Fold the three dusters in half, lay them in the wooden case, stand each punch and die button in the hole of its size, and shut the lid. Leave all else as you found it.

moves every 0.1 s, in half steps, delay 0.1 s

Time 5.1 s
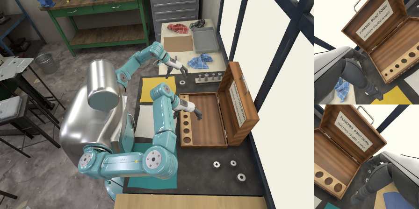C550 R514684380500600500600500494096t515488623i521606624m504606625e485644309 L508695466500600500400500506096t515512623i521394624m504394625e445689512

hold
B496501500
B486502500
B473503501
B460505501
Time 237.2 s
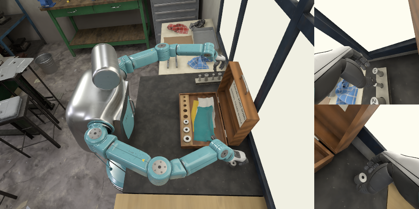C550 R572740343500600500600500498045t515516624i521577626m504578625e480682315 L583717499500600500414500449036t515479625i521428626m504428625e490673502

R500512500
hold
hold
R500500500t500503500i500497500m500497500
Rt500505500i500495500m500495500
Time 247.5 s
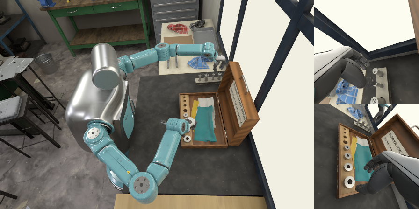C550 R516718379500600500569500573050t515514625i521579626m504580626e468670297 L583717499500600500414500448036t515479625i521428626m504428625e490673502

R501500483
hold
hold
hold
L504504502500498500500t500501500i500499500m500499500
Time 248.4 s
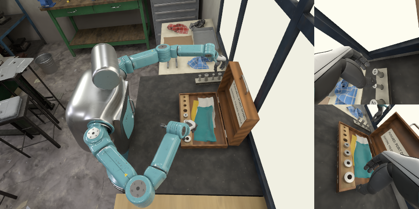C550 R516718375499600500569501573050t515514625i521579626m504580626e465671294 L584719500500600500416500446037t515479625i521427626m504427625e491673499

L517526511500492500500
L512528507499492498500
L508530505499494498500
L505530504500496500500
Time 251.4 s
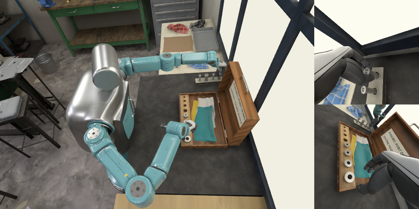C550 R516718375499600500569501573050t515514625i521579626m504580626e465671294 L588734503500600500420500441012t514469624i521442626m504441625e496679483

Li499510497
Lt502485496
Li499511496
hold
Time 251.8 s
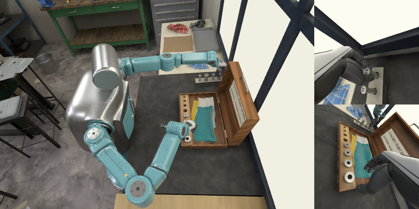C550 R516718375499600500569501573050t515514625i521579626m504580626e465671294 L588734503500600500420500441012t514469625i521442626m504441625e496679483

L500496500t503484495
L500492500i499511496
L500484500t503483495
L500480500
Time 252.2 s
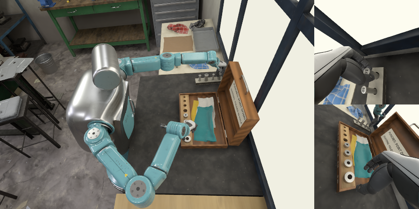C550 R516718375499600500569501573050t515514625i521579626m504580626e465671294 L588733503500600500420500441012t515469625i522442626m504441625e496678484

L500478500i499512496
L500476500t503482495m500506498
L500472500t503482494
L500470500i498513495
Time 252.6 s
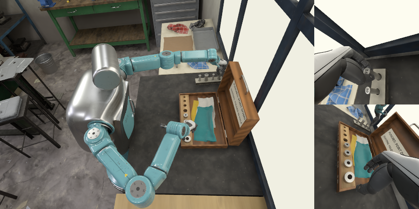C550 R516718375499600500569501573050t515514625i521579626m504580626e465671294 L588729503500600500420500441012t515468625i522442626m504441625e495676486

L500472500
L499476498
L499486498
L500494500
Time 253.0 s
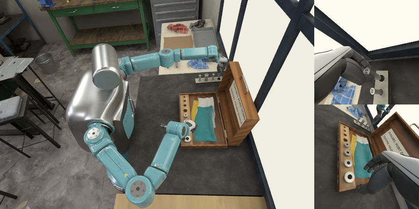C550 R516718375499600500569501573050t515514625i521579626m504580626e465671294 L588723502500600500420500441011t515468625i521442626m504442626e495674488

hold
L500498500
hold
hold
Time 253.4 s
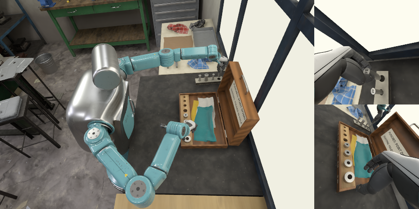C550 R516718375499600500569501573050t515514625i521579626m504580626e465671294 L588723502500600500420500441011t515468625i521442626m504442626e495674488

L496488498
L492474495
L486460490
L480456484
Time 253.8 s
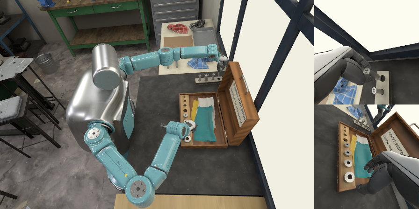C550 R516718375499600500569501573050t515514625i521579626m504580626e465671294 L587720502500600500420500441011t515468625i521442626m504442626e494673491

R500500500 L470466479500504500500
L461480477500510500500
L451494472500514500500
L443498468500516500500
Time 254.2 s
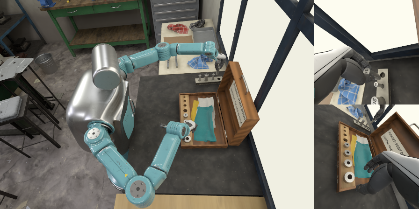C550 R516718375499600500569501573050t515514625i521579626m504580626e465671294 L582713498501600500418501443011t515468625i521442626m504442626e490671502

L437500465501518502500
L434500464499518503500e465498552
L433500463498518501500
L432500461498518501500
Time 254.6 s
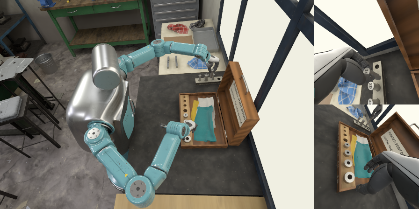C550 R516718375499600500569501573050t515514625i521579626m504580626e465671294 L569713491501600501411501454011t515468625i521442626m504442626e482672515

L435500459499518503500
L439500458499518503500
L443500456498518501500
L444502455498518501500
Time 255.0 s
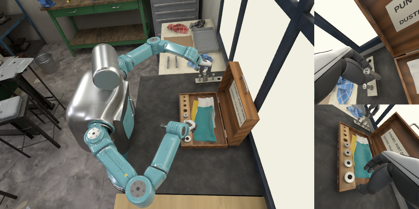C550 R516718375499600500569501573050t515514625i521579626m504580626e465671294 L555713483501600501406501465011t515468625i521442626m504442626e476672522

L443504453501516502500
L445506452501516502500
L447508451498516501500e491496508
L447508451498516501500
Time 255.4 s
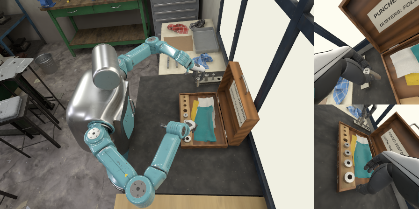C550 R516718375499600500569501573050t515514625i521579626m504580626e465671294 L543714473501600501403501477011t515468625i521442626m504442626e473673525

L447510448500516500500
L450512449501516502500
L453514450499518503500
L456514450498518501500
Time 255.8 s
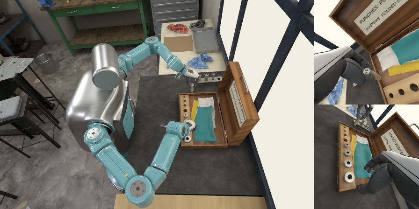C550 R516718375499600500569501573050t515514625i521579626m504580626e465671294 L532717463501600501401501489011t515468625i521442626m504442626e473674525

L458516451500516500500
L464520452500514500500
L470528458498512501500
L478530466498510501500
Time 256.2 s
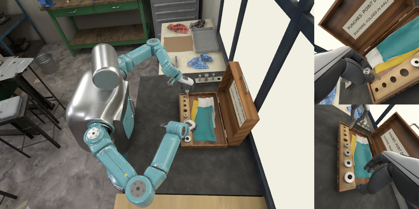C550 R516718375499600500569501573050t515514625i521579626m504580626e465671294 L523720452501600500400501501011t515468625i521442626m504442626e476676522

L484528475
L491520482500504500500e508504490
L493510490
L498502497
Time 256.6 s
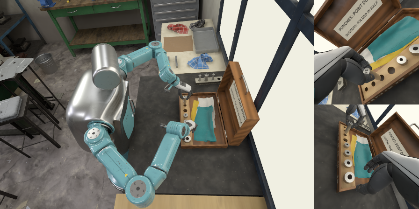C550 R516718375499600500569501573050t515514625i521579626m504580626e465671294 L520726447500600500400500506011t515468625i521442626m504442626e478679520

hold
hold
hold
L500500500502500499500
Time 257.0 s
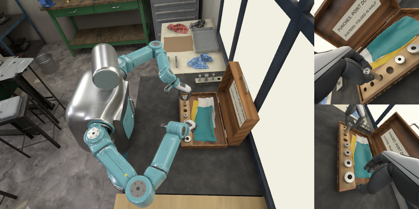C550 R516718375499600500569501573050t515514625i521579626m504580626e465671294 L519727446500600500400500506011t515468625i521442626m504442626e478679520

L501500497499500496500
L501500497499500496500
L500502500501500497500
hold
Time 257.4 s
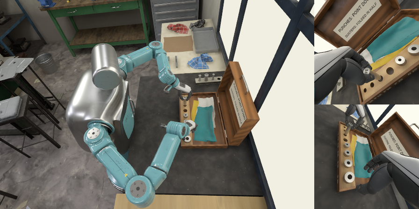C550 R516718375499600500569501573050t515514625i521579626m504580626e465671294 L520727446503600500400503506011t515468625i521442626m504442626e478679520

L500506500
L500506500
L500508500
L500506500
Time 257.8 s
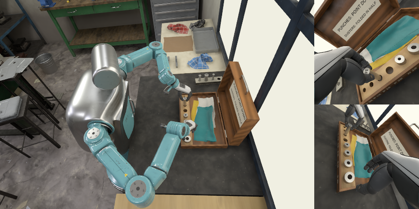C550 R516718375499600500569501573050t515514625i521579626m504580626e465671294 L520728446503600500400503506011t515468625i521442626m504442626e478680520

L500506500
L500506500
L500508500
L500508500
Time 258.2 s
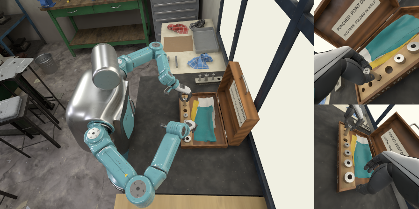C550 R516718375499600500569501573050t515514625i521579626m504580626e465671294 L520730446503600500400503506011t515468625i521442626m504442626e478681520

L500506500
L500506500
L500508500
L500508500
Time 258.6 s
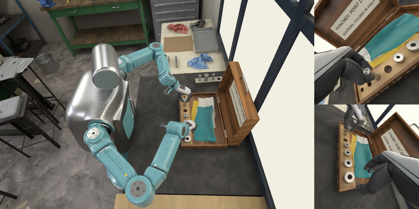C550 R516718375499600500569501573050t515514625i521579626m504580626e465671294 L520732446503600500400503506011t515468625i521442626m504442626e478681519

L500506500
L500504500
hold
hold
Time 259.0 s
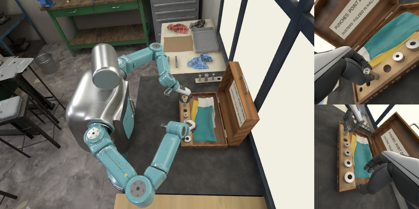C550 R516718375499600500569501573050t515514625i521579626m504580626e465671294 L520733446503600500400503506011t515468625i521442626m504442626e477682519

L500502500t502487496i500510497m500505498
Lt501496499i500503499m500502499
Lt500501500i500499500m500499500
Lt500501500i499498500m500498500
Lt500501500i499498500m500498500
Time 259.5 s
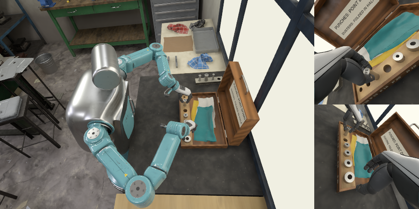C550 R516718375499600500569501573050t515514625i521579626m504580626e465671294 L520733446503600500400503506014t515470625i521440626m504441626e477682519

Lt500502500i500498500m500497500
Lt500505500i500493500m500494500
Lt500510500i500488499m500489500
Li500489499m500490500
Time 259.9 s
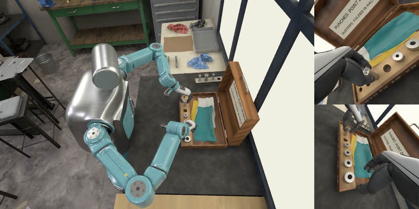C550 R516718375499600500569501573050t515514625i521579626m504580626e465671294 L520733446503600500400503506023t515473625i521435626m504436626e477682519

Lt500504499i500494499
hold
hold
L500498500
L500496500
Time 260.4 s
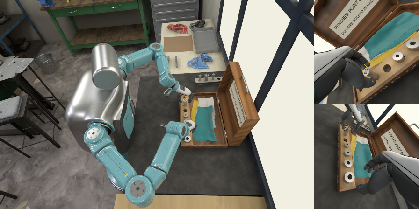C550 R516718375499600500569501573050t515514625i521579626m504580626e465671294 L520733446503600500400503506037t515479624i521427625m504427626e477682519

L500490500
L500480500
L500470500
L498462501
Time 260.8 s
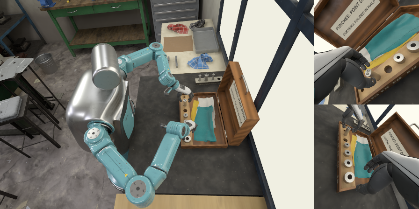C550 R516718375499600500569501573050t515514625i521579626m504580626e465671294 L520730446503600500400503506037t515479624i521427625m504427626e477681519

L498460501
L500472500
hold
hold
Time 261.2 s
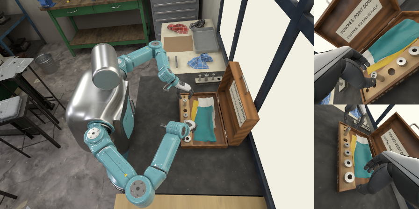C550 R516718375499600500569501573050t515514625i521579626m504580626e465671294 L519723446503600500400503506037t515479624i521427625m504427626e478678520

hold
L509498506500498500500m500501499
L517494515500494500500t501495500i500503500m501503499
L529490526500488500500t500499501i500502500m500502500e495486508
L539488534498484501500t501497500i500502500m500501500
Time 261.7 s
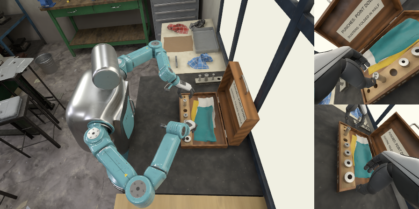C550 R516718375499600500569501573050t515514625i521579626m504580626e465671294 L521723447503600500400503504035t515478624i521428625m504428625e477678520

L549488542499480503500t501492498i500506499m500503499
L556488549501478502500t500499500i500501500m501500500
L557488551501478502500t500502500i500499500m500499500
L555490552498478501500t499504501m500499501
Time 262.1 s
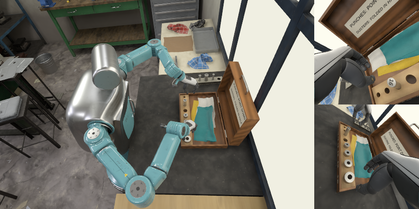C550 R516718375499600500569501573050t515514625i521579626m504580626e465671294 L531721456501600500400501491026t516472623i521433625m504431625e477676521

L555494552500478500500
L555498555500478500500
L555500555500480500500
L555500555500482500500e506494494
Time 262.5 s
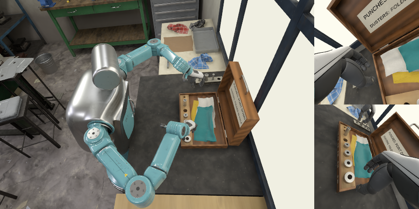C550 R516718375499600500569501573050t515514625i521579626m504580626e465671294 L543719467500600500403500475031t515476624i521430625m504430626e477675521

L555500555502482499500e507492493
L556500557502482499500
L556502557500482500500
L554504558500482500500
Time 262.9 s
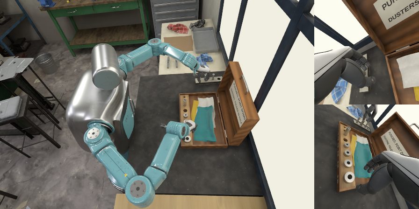C550 R516718375499600500569501573050t515514625i521579626m504580626e465671294 L555719479500600500408500462032t515476624i521430625m504430626e478674520

L552504557501482497500
L552504554501482497500
L551504553502482499500
L547508550502484499500
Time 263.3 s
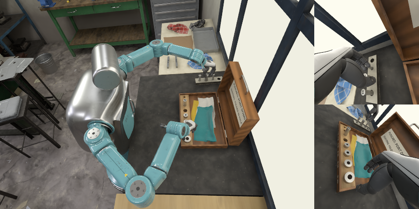C550 R516718375499600500569501573050t515514625i521579626m504580626e465671294 L566720491500600500413500450031t515476624i521430625m504430626e481675516

L541516545502488499500
L536526536499492498500
L526526526499496498500
L516522518502496499500
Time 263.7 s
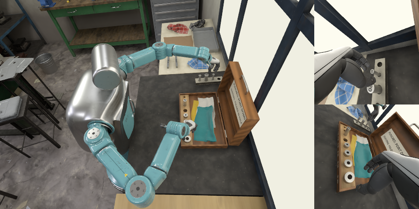C550 R516718375499600500569501573050t515514625i521579626m504580626e465671294 L575723500500600500418499442031t515476624i521430625m504430626e485676510

L508512509
hold
hold
hold
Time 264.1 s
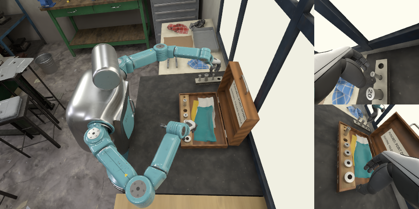C550 R516718375499600500569501573050t515514625i521579626m504580626e465671294 L577726503500600500419500441031t515476624i521430625m504430626e486677508

L498506501
L498514501
L500522500498500501500
L500526500
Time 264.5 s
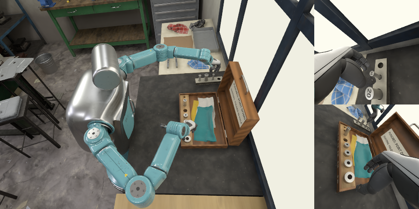C550 R516718375499600500569501573050t515514625i521579626m504580626e465671294 L577728503500600500419500441031t515476624i521430625m504430626e486678508

L500524500e497504499
L500518500
L500512500
L500510500
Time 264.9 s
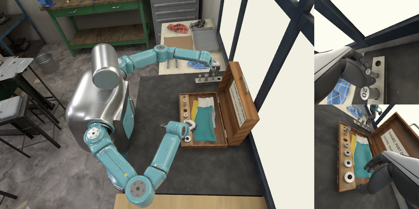C550 R516718375499600500569501573050t515514625i521579626m504580626e465671294 L577733503500600500419499441031t515476624i521430625m504430626e486679508

hold
hold
L500500500
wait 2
Lt500495500i500504500m500506499
hold
Lt500495500i500504500m500505500
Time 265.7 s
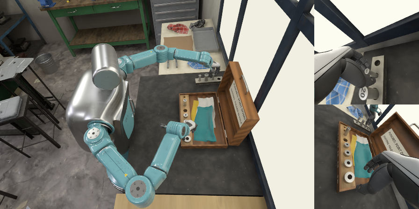C550 R516718375499600500569501573050t515514625i521579626m504580626e465671294 L577734503500600500419499441030t515475624i521431625m504431625e486680508

Lt500496500i500504500m500504500
Lt500496500i500504500m500504500
Li500504500m500505500
Lt500496500i500504500m500504500
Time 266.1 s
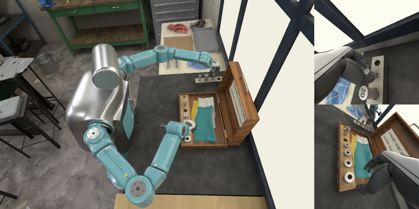C550 R516718375499600500569501573050t515514625i521579626m504580626e465671294 L577734503500600500419499441018t515470624i521436625m504438625e486680508

Lt500496500i500504500m500504500
Lt500496500i500504500m500505500
Lt500496500i500504500m500505500
Lt499500500i500505500m500505500
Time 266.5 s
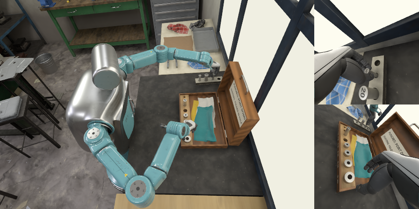C550 R516718375499600500569501573050t515514625i521579626m504580626e465671294 L577734503500600500419499441009t515465624i521441625m504443625e486680508

Lt500499500i500501500m500500499
Lt501492498i500503499m500501499
Lt502485495i500506497m500502498
Lt502483494i499509496m500504498
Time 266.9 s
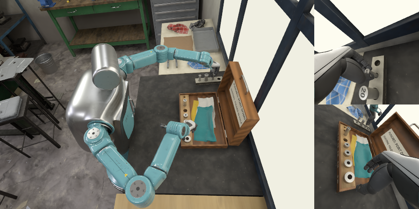C550 R516718375499600500569501573050t515514625i521579626m504580626e465671294 L577733503500600500419499441007t515465625i521442626m504445625e486680508

Lt501488496i499509497
Lt501491497i499509497m500503499
hold
hold
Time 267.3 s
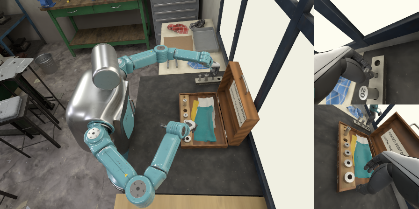C550 R516718375499600500569501573050t515514625i521579626m504580626e465671294 L577734503500600500419499441004t515462624i521442626m504446625e486680508

hold
L500496500
L500494500
L500488500
L500484500
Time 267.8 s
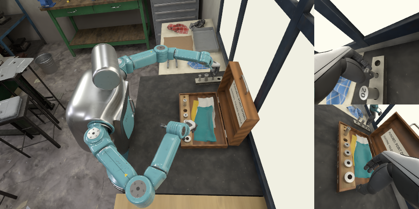C550 R516718375499600500569501573050t515514625i521579626m504580626e465671294 L577733503500600500419499441004t515463624i521442625m504446625e486680508

L500478500
L500472500
L500466500t501489497i499510497
L499464498t501488496i499511496m501504499
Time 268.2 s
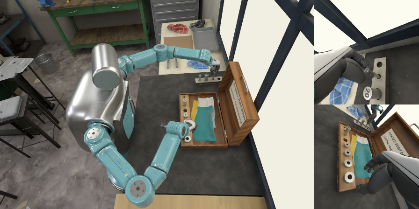C550 R516718375499600500569501573050t515514625i521579626m504580626e465671294 L577729503500600500419500441004t515463624i521442625m504446625e486678508

L499460498t501486495i499512496
L499458498
L497462495500502500500
L492468491500504500500m500504498
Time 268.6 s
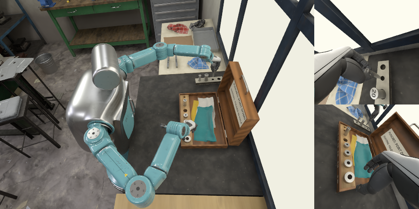C550 R516718375499600500569501573050t515514625i521579626m504580626e465671294 L577721503500600500419500441004t515463624i521442626m504446625e486675509

L481470486500506500500
L472470480500508500500
L460478471500514500500e474488536
L448492465500520500500e465494545
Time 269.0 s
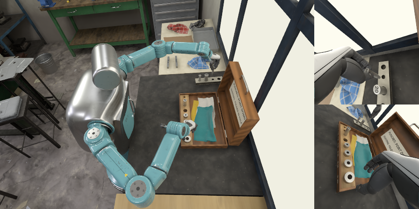C550 R516718375499600500569501573050t515514625i521579626m504580626e465671294 L573714500500600500417500444003t515463624i521442626m504446625e484672512

L437500462500524500500e463500546
L431500459500524500500e460502545
L428500459498524501500
L428500459498524501500
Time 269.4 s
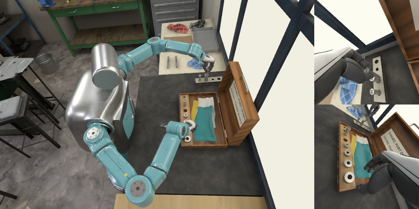C550 R516718375499600500569501573050t515514625i521579626m504580626e465671294 L561713492501600500409501458003t515463624i521442626m504446625e476672522

L431502459498524501500
L432504458501522502500
L434508457501522502500
L434514457499522503500
